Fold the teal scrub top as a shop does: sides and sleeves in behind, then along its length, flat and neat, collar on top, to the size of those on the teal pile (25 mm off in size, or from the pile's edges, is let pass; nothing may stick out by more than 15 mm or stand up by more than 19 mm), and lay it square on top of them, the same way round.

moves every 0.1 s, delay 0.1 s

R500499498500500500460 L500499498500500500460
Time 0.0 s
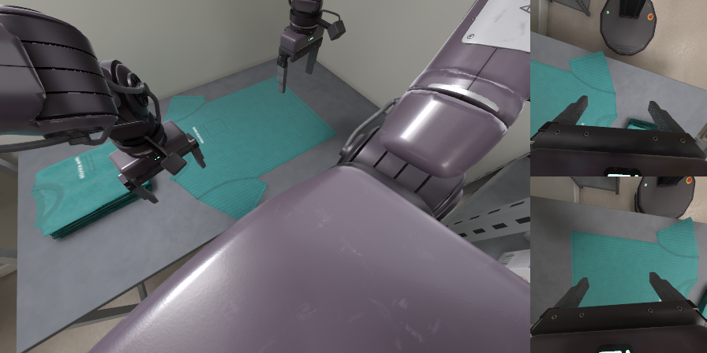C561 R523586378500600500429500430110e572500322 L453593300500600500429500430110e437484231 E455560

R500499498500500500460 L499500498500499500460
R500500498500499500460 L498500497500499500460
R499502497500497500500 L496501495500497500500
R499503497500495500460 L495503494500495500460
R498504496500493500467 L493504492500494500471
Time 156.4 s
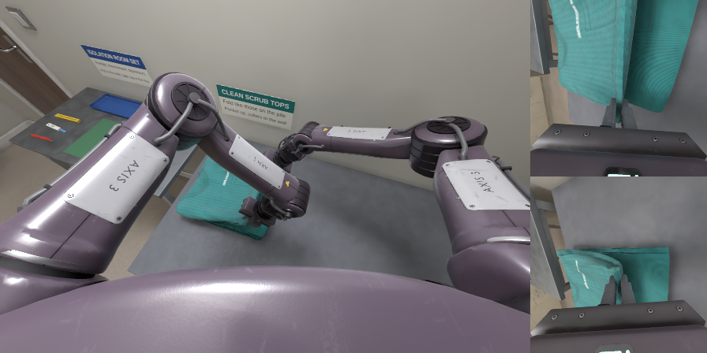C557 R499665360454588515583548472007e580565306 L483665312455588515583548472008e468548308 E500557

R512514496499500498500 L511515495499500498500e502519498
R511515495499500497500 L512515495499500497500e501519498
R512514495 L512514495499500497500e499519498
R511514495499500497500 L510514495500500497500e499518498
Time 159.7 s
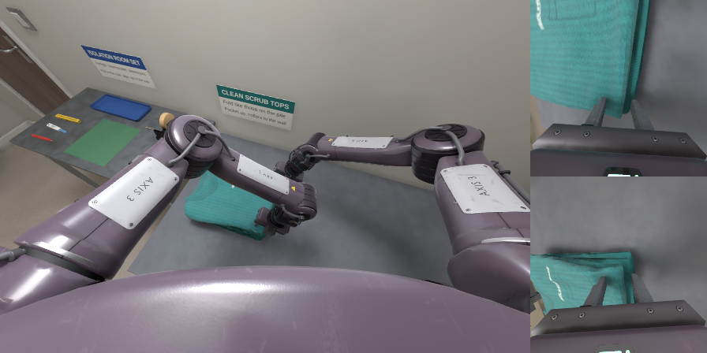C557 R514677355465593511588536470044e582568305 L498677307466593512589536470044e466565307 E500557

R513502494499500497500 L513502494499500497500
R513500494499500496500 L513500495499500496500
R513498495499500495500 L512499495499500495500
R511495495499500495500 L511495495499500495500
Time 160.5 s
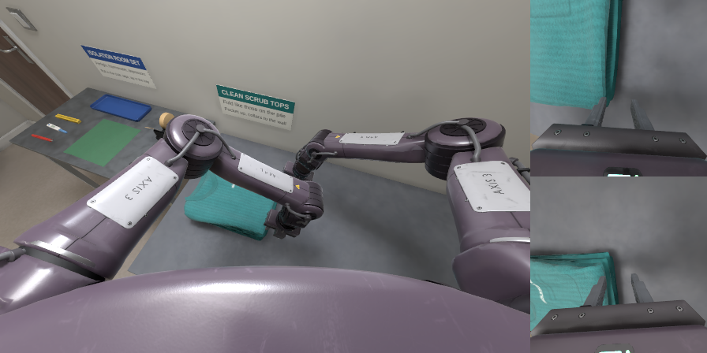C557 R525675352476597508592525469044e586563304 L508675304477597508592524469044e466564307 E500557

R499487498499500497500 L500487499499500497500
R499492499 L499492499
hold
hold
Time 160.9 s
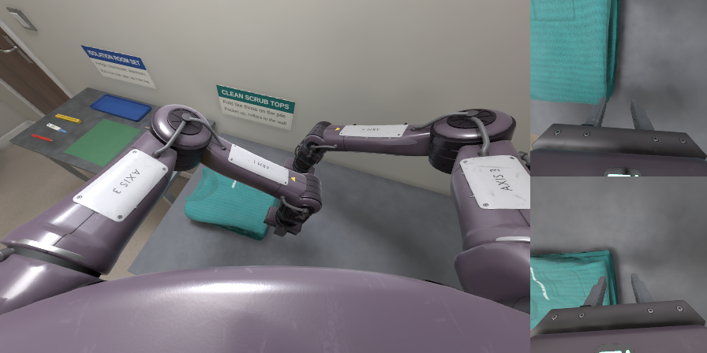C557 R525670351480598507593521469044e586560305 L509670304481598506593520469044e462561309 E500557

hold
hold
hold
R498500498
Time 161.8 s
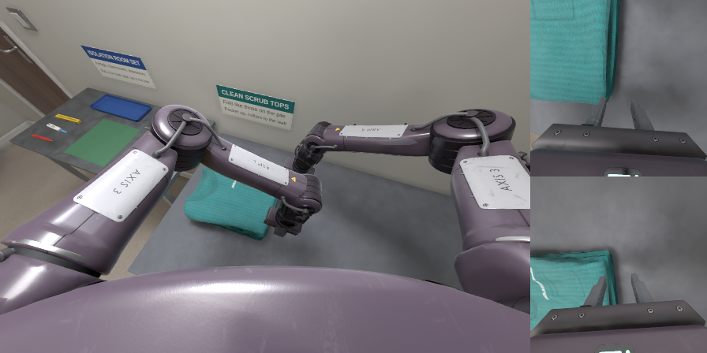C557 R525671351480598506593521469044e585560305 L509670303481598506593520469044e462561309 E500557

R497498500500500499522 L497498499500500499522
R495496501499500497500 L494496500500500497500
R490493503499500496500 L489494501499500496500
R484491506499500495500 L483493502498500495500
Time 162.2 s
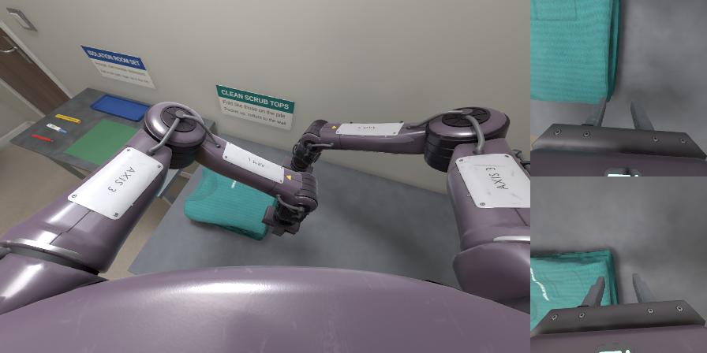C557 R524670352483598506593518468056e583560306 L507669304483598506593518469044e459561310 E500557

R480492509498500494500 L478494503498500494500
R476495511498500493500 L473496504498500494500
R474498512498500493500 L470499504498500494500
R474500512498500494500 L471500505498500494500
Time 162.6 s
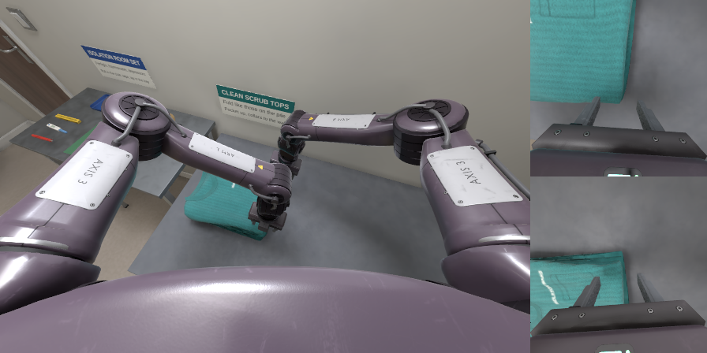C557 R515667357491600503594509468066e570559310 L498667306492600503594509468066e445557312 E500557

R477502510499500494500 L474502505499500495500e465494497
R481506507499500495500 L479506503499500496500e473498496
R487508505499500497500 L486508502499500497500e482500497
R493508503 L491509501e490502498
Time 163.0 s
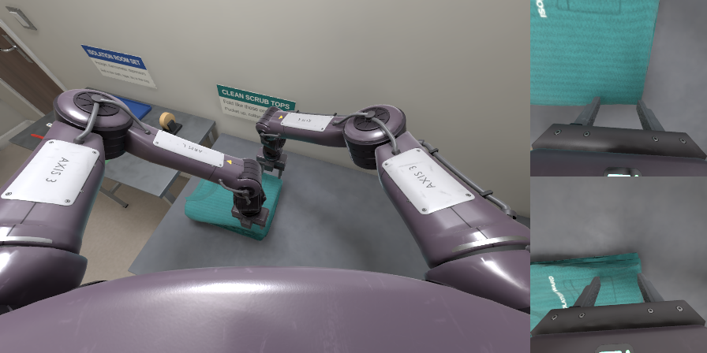C557 R506669361499600500595500468066e550563310 L488669308499600501595501468066e430555311 E500557

R497506501 L496506501
R500502500501500500500 L499503500
hold
hold
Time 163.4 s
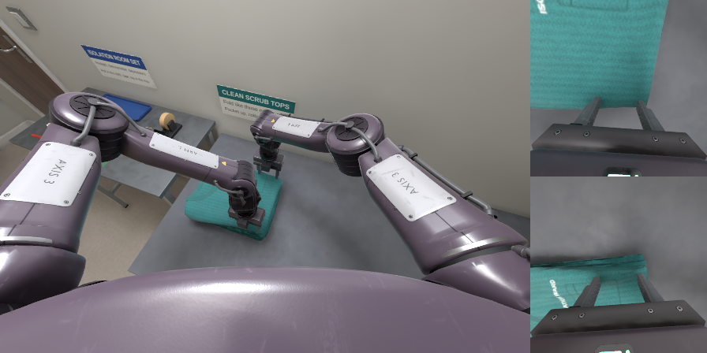C557 R504672363500600500595500468066e543566309 L486672308500600500595500468066e427556310 E500557

R501498498
hold
L501499499
L502499499
L502499499
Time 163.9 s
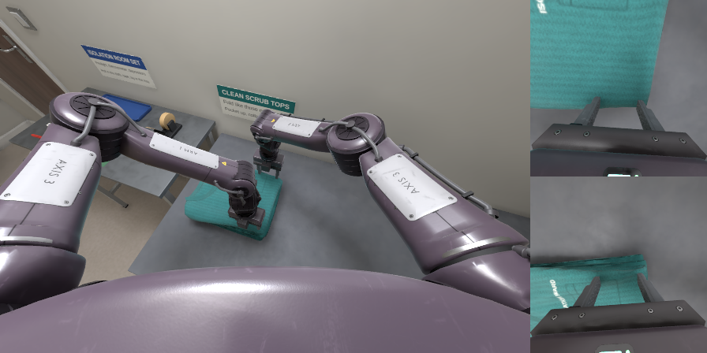C557 R504672363500600500595500468066e543566309 L486672308500600500595500468066e428556310 E500557

hold
L501499499
hold
hold
R501501498 L500502499
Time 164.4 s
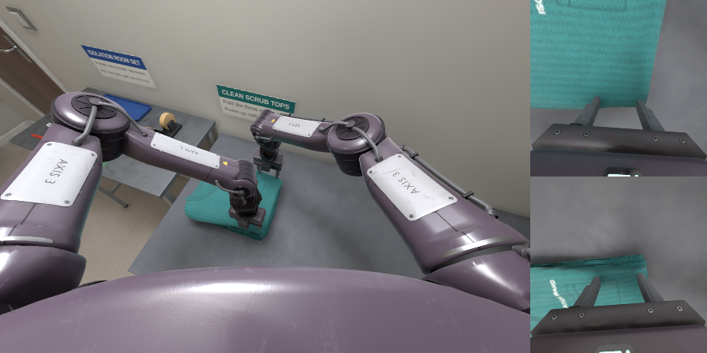C557 R504672363500600500595500468066e543566309 L486672308500600500595500468066e428556311 E500557

R502504497 L500504499
R502505497 L500505499
R503504497 L501505499
R502504497 L501505499
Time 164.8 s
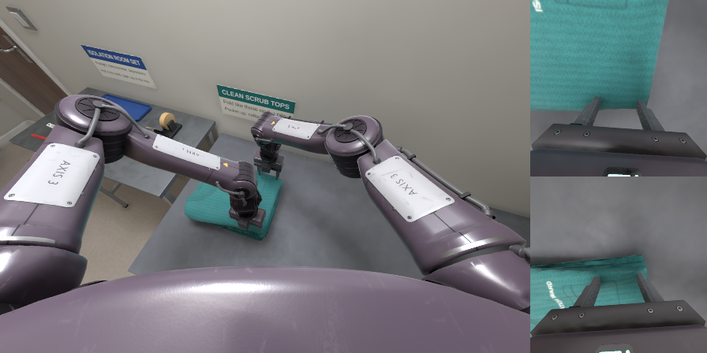C557 R505674362500600500595500468066e543567308 L486674308500600500595500468066e428557310 E500557

R501504498 L501505499
R500504498 L500505499
R501505498 L500505499
R501505498 L501505499
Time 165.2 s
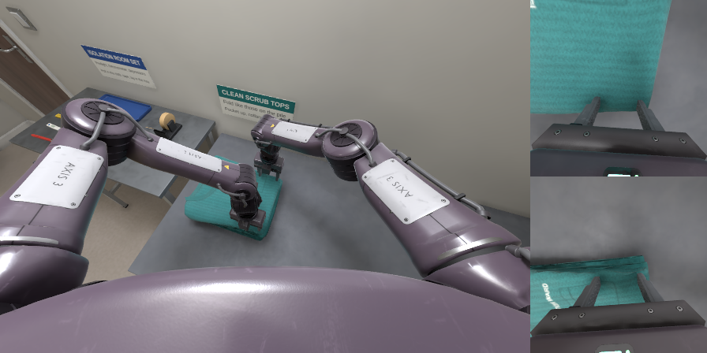C557 R505676362500600500595500468066e541569308 L486676308500600500595500468066e429559310 E500557

R501504498 L501505499
R501504497 L500505499
R501505497 L500505499
R501505498 L500506499
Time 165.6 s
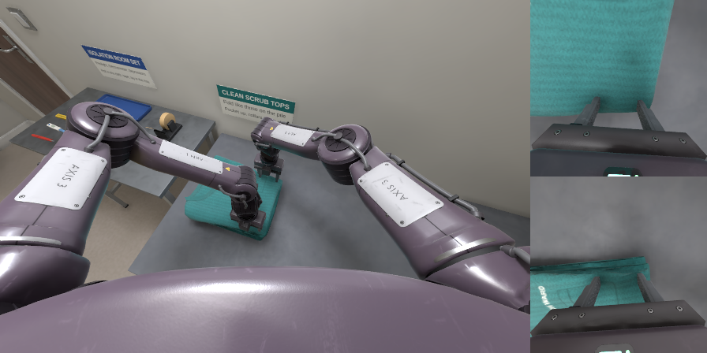C557 R505678363500600500595500468066e540571307 L486678309500600500595500468066e429561311 E500557

R501506497 L500507499499500500500
R501499498 L500499499500500500500
R502498498 L500499499500500500500
hold
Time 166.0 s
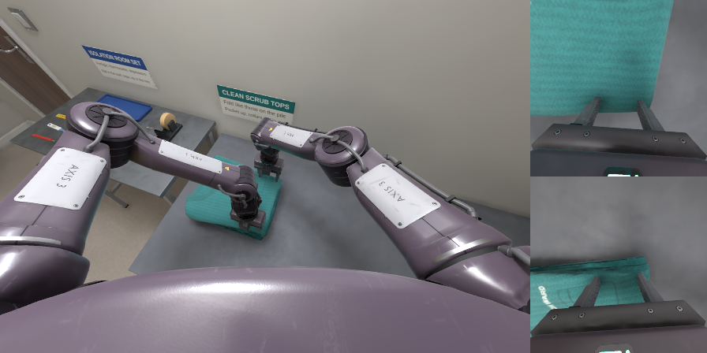C557 R505678363500600500595500468066e539571307 L486678309501600501595500468066e429561311 E500557

hold
hold
hold
hold
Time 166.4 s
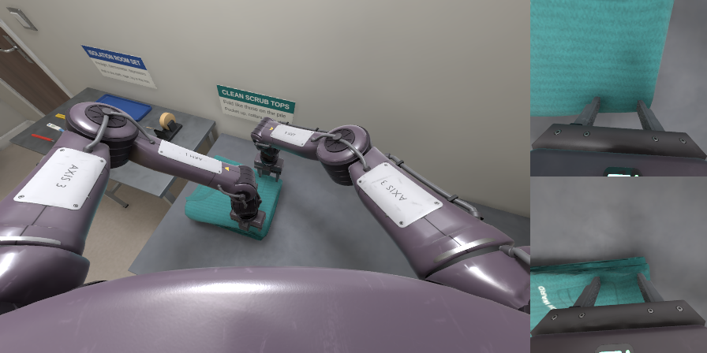C557 R505678363500600500595500468066e539571307 L486678309501600500595500468066e429561311 E500557

R502495497 L501496499500500500490
R502489497 L500490499500500500490
R502481497 L500482499500500501490
R502475496 L499476499
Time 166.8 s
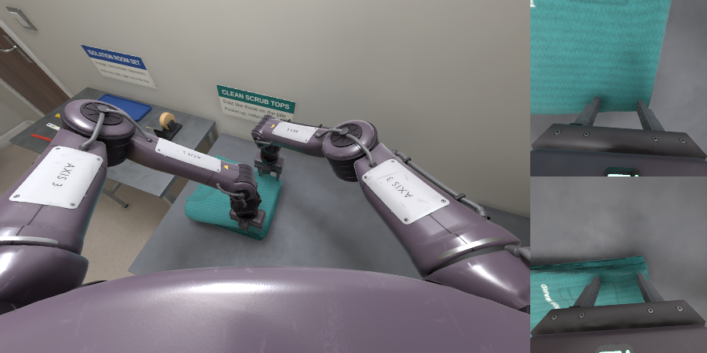C557 R505675362500600500595500468066e542569308 L486675308500600500595500468066e428559310 E500557

R505473495 L497474499
R506475493 L496475500500500500485
R506480493 L496480501
R505486494 L496487501
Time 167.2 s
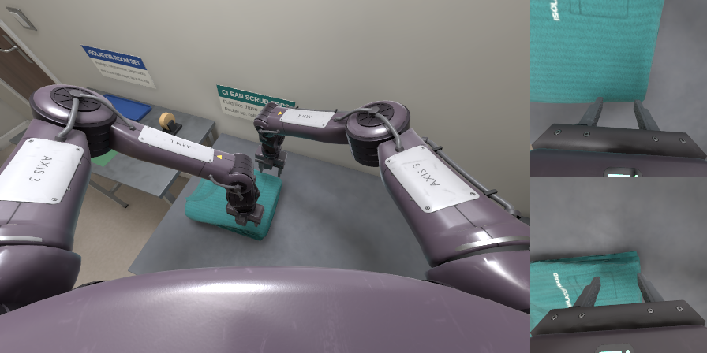C557 R506664361500600501595500468066e550561311 L485664309500600500595500468056e425553310 E500557

R503493495 L498493500
hold
hold
hold
hold
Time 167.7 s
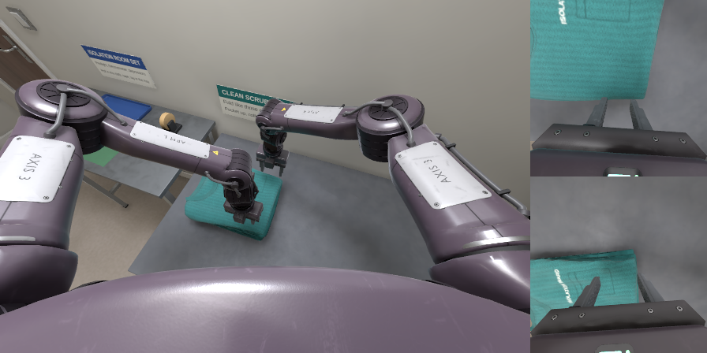C557 R507662359500600500595500468066e554558311 L484662309500600500595500468040e423551310 E500557

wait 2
R501499499
R502499499
hold
R502499498
hold
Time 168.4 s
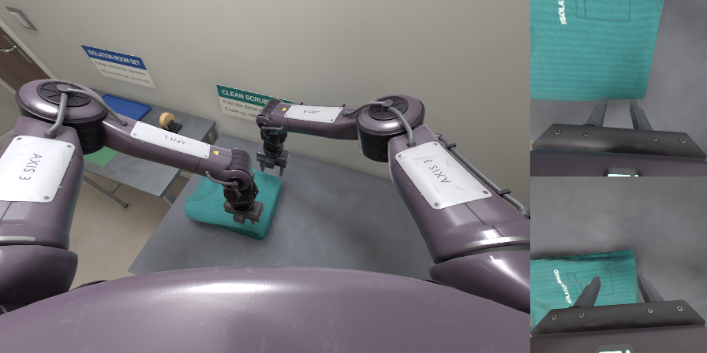C557 R508662359500600500595500468066e554558311 L484662309500600500595500468040e423551310 E500557

hold
B500501500
B503507498
B507519495
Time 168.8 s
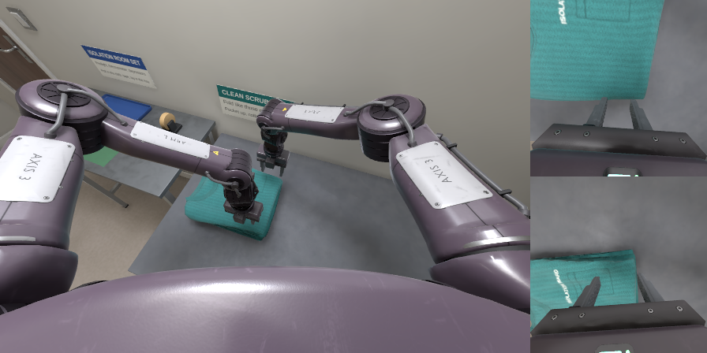C557 R508662359500600500595500468066e554558311 L484662309500600500595500468040e423551310 E500557

B512532491
B516542489
B519549487
B520553486
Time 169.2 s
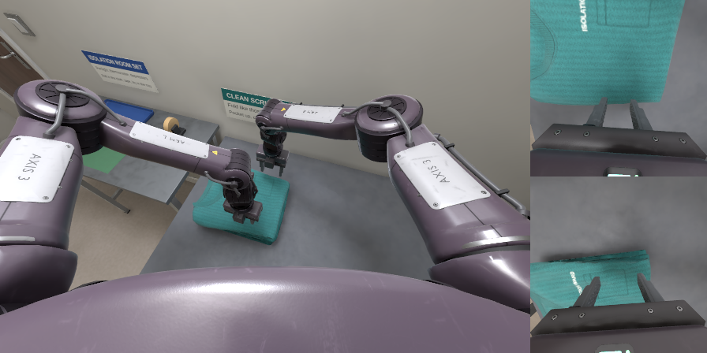C557 R507662360500600500595500468066e551559312 L483662310499600500595501468040e421551310 E500557

B520552486
B519548487
B515540489
B511529492
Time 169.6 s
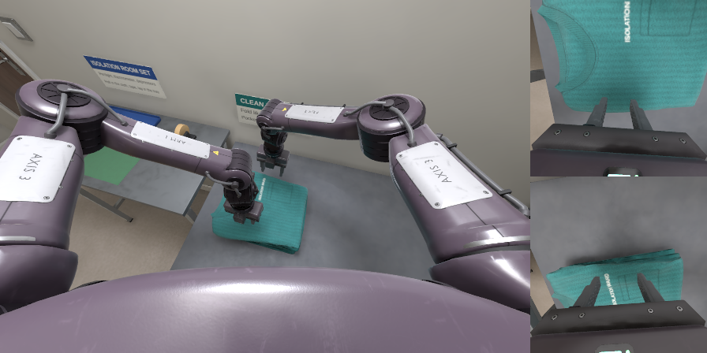C557 R508662359501600500595500468066e555558311 L485662309500600500595500468040e424551309 E500557

R503499497500500501500 B506516496
hold
hold
hold
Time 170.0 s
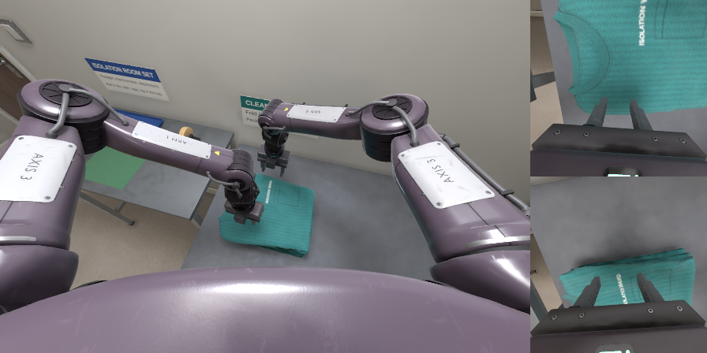C557 R509662359500600500595500468066e557558311 L485662309500600500595500468040e425551309 E500557

R500499499
hold
hold
hold
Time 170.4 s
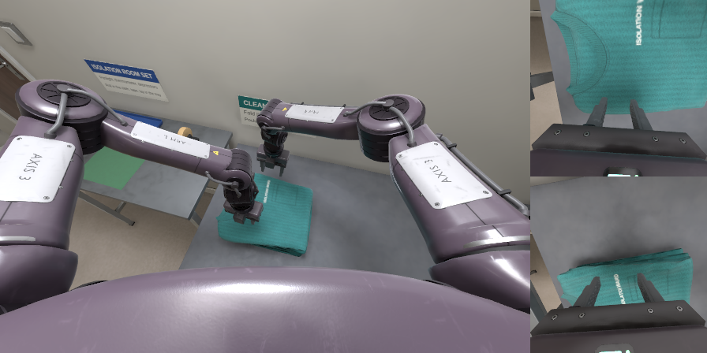C557 R508662360500600500595500468066e554558311 L484662309500600500595500468040e423551310 E500557

hold
hold
hold
hold
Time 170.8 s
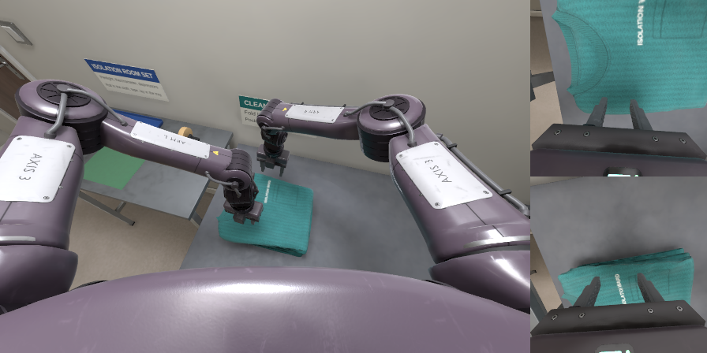C557 R508662359500600500595500468066e554558311 L484662309500600500595500468040e423551310 E500557

hold
Re498503500 L500499499e499502500
Le498503501
R501498498e500505500 Le498503499
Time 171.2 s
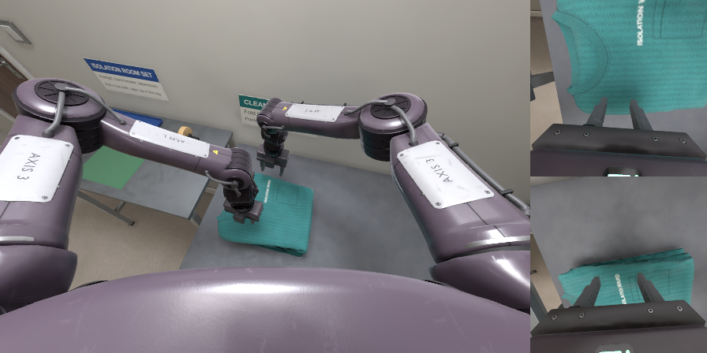C557 R508661359500600500595500468066e555557311 L484660309500600500595500468040e423549310 E500557

Re500506500 Le498504499
Re500507501 Le497506499
Re500507501 Le497506499
Re501508501 L500498499e497506498
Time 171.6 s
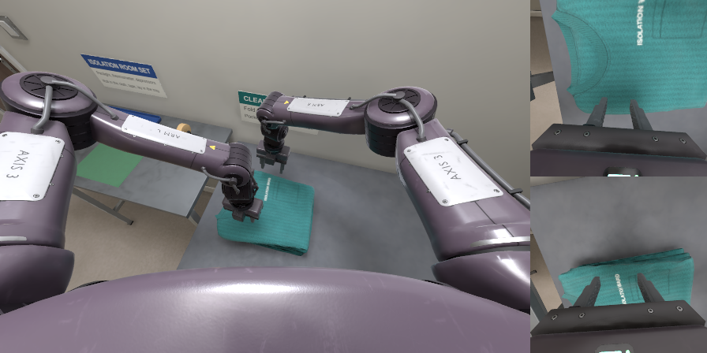C557 R508656359500600500595500468066e556554312 L484656309500600500595500468040e422546309 E500557

Re501509500 Le496507498
Re500509500 Le497508498
Re500508500 Le497507498
Re500510500 Le497508497
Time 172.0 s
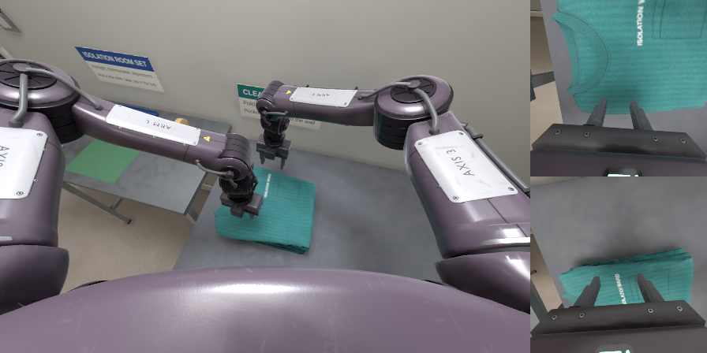C557 R508648359500600500595500468066e558550312 L484648309500600500595500468040e420542309 E500557

R501498499e501511500 Le496509497
Re500511500 Le496510497
Re499510500 Le497509497
Re499510499 Le497509497
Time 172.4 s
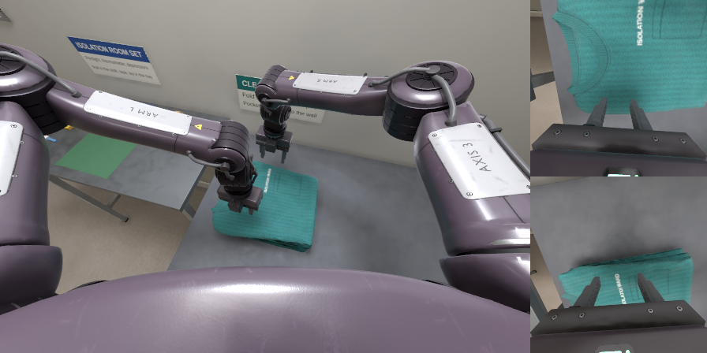C557 R508639360500600500595500468066e560545312 L484639309500600500595500468040e418536307 E500557

Re499511499 Le497510497
Re499511499 Le497509497
Re498510499 Le498508497
R500500498e498510499 Le498509497
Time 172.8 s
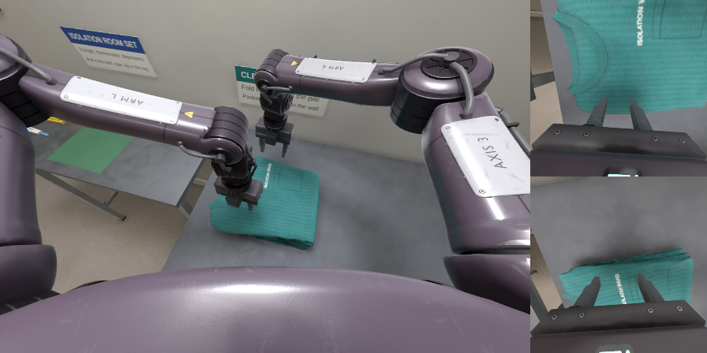C557 R508631360500600500595500468066e561541311 L484631309500600500595500468040e417533306 E500557

Re497509499 Le498509496
Re497510499 L500500499e498510496
R501500499e498511499 Le498510496
Re497509499 L501500499e498508497
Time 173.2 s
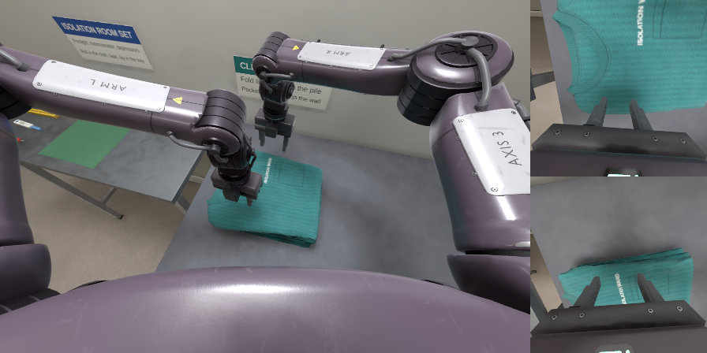C557 R508622360500600500595500468066e561536311 L484622309500600500595500468040e416527304 E500557

Re497507499 Le499507498
Re497506500 Le499505498
R500500498
hold
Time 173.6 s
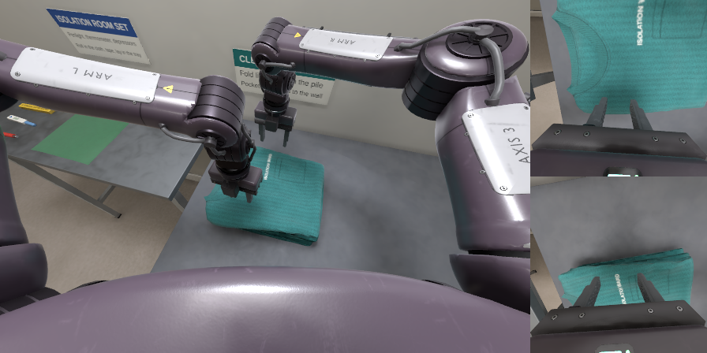C557 R508617360500600500595500468066e561533310 L484617309500600500595500468040e415525303 E500557

hold
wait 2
L500500499500499500496
L499500499e499497498
L498500499499498499500e498494496
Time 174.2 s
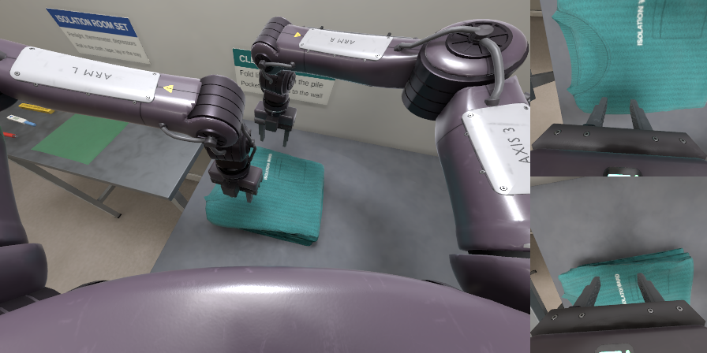C557 R508617360500600500595500468066e561534310 L484617309500600500595500468040e415525303 E500557

L498499500499497498500e496494495
L498498500499495498500
L497498500499494498500
L496499500498494498500
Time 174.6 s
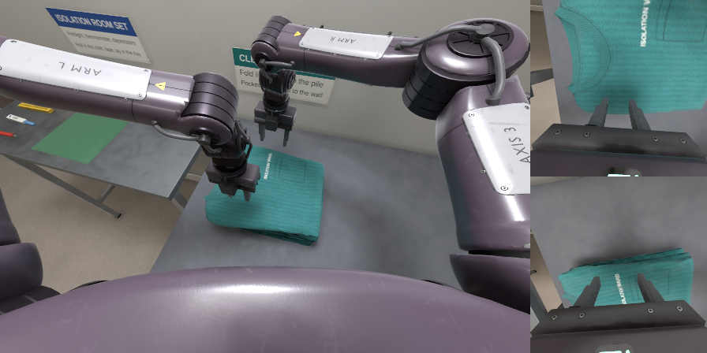C557 R508617360500600500595500468066e561533310 L483616310502600499596498473036e413522301 E500557

L495499500498493497500
L495499501498491497500
L494499501497491496500
L494498501497490496500
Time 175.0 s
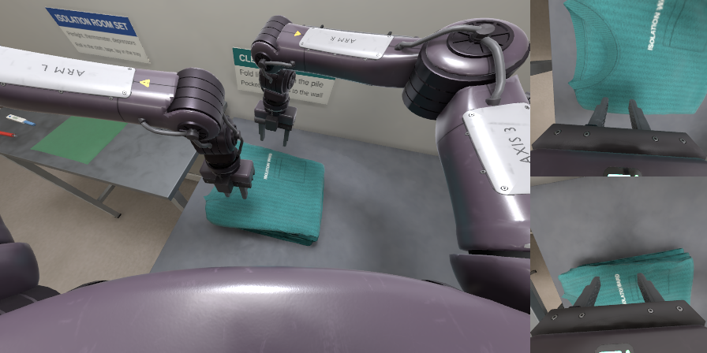C557 R508617360500600500595500468066e561533310 L481616310506600496599493485036e408524299 E500557

L493498501497489496500
L493499502497489496500
L493499502497489496500
L493499502496488495500
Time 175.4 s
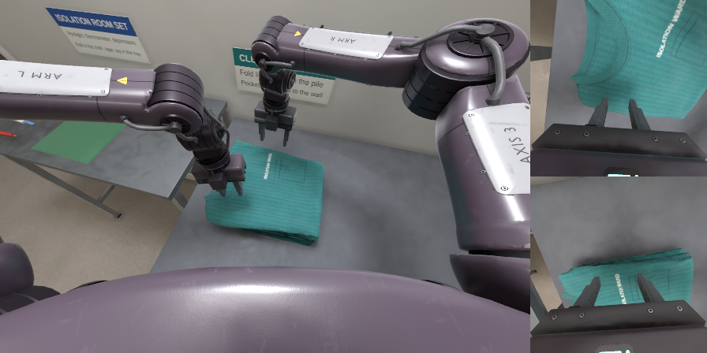C557 R508617360500600500595500468066e561533310 L478616312514599493599486501036e400527295 E500557

L493499502496487495500
L493499502497487495500
L493498502497487495500
L492498503496487495500
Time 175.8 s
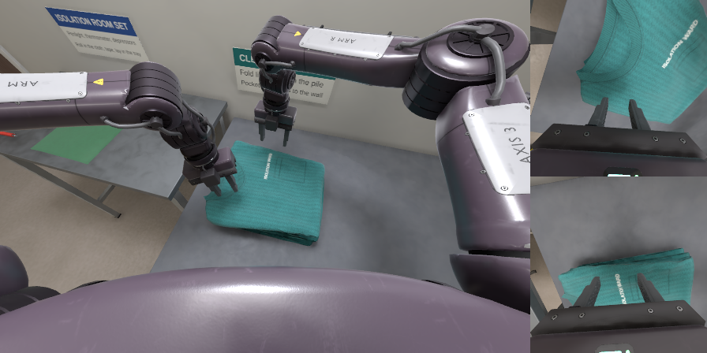C557 R508617360500600500595500468066e561533310 L474615313523597491596479521036e392531289 E500557

L492499503496487495500
L493500502494486495500
L493499502493486495500
L492499503492487495500
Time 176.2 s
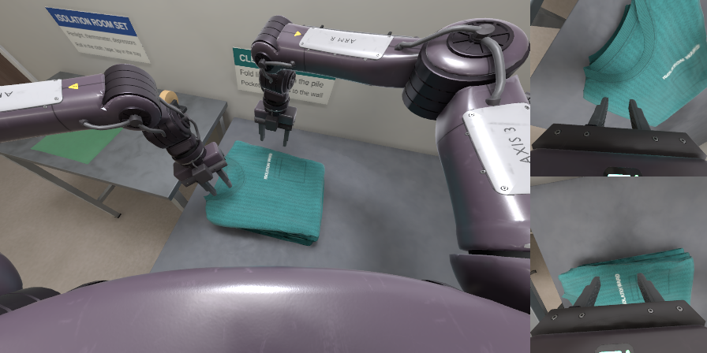C557 R508617360500600500595500468066e562533310 L471615315533594490587474542036e386535283 E500557

L492500502490487495500
L493501501490487496500
L494501502490487496500
L494501502490487495500
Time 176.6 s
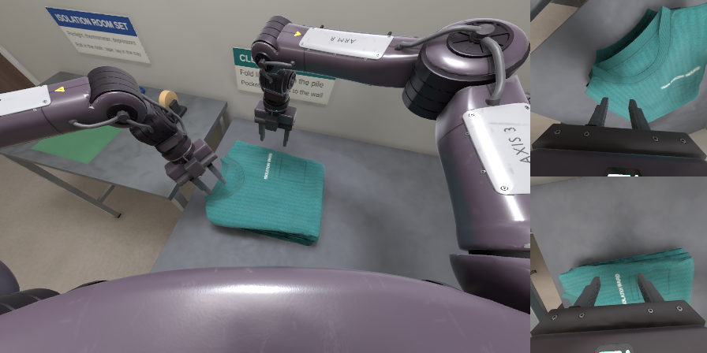C557 R508617360500600500595500468066e562533310 L467615316542589484575476562036e382539279 E500557

L493502502491487495500
L493502502491488496500
L494502502491488496500
L495502502492489496500
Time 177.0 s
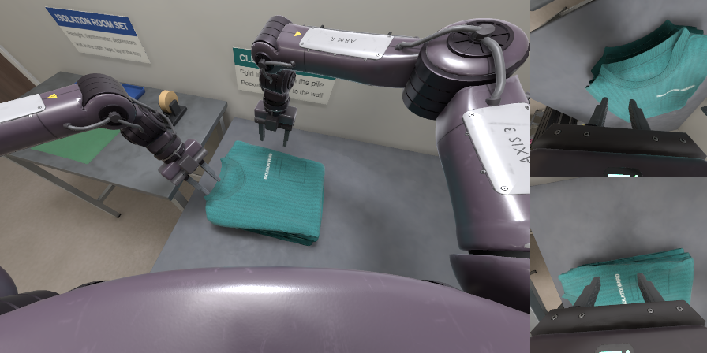C557 R508617360500600500595500468066e562533310 L464616317552583480559482578036e379543275 E500557

L495502502492490496500
L495503502493490497500
L496503502493491497500
L497502501494492497500
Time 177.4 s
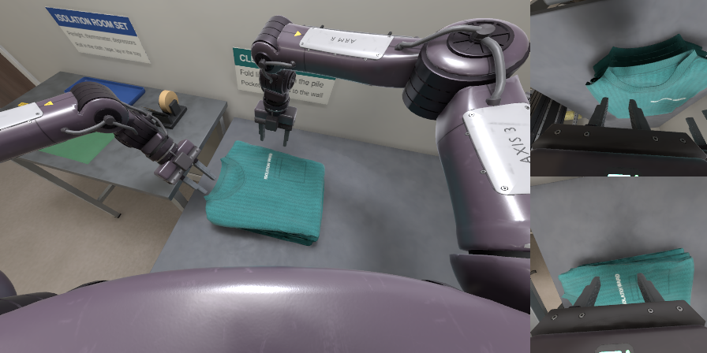C557 R508617360500600500595500468066e562533310 L461618319560578480544489589036e377545272 E500557

L497501501495492497500
L497501501495493498500
L497502501495494498500
L498501501496495498500
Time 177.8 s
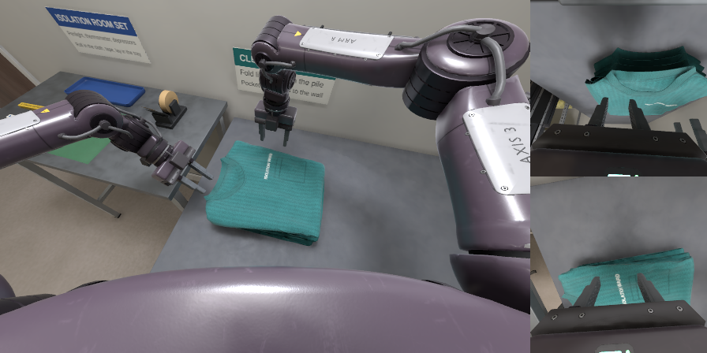C557 R508617360500600500595500468066e562533310 L459619320565573480533496594036e376547269 E500557

L499501500497496499500
hold
L500500499499499500500
hold
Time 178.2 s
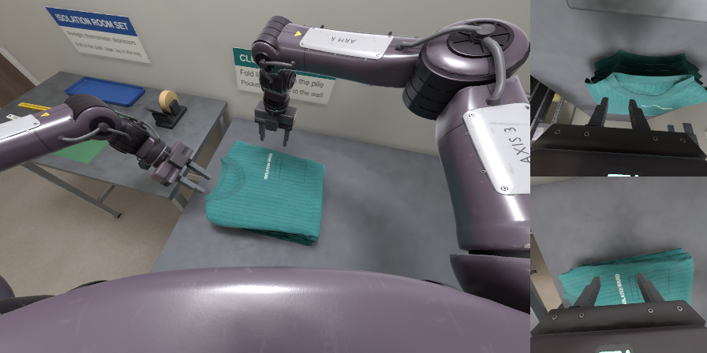C557 R508617360500600500595500468066e562533310 L458620320568571481528500596036e376548269 E500557

hold
hold
L500499497500499499486
L499499495
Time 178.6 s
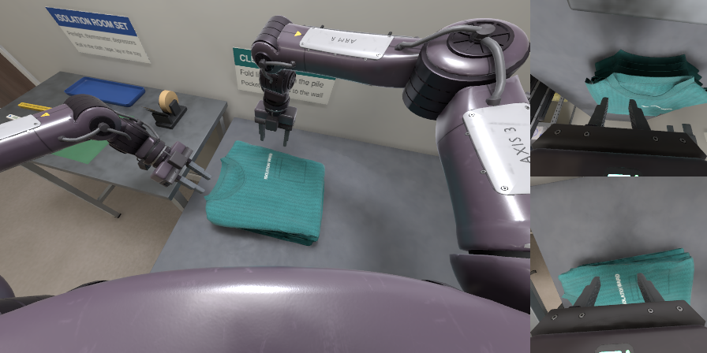C557 R508617360500600500595500468066e562533310 L458620320568571480527500596036e375548269 E500557

L498499491501498500500
L497499488501497500500
L496499485500496499500
L495500483499495498500
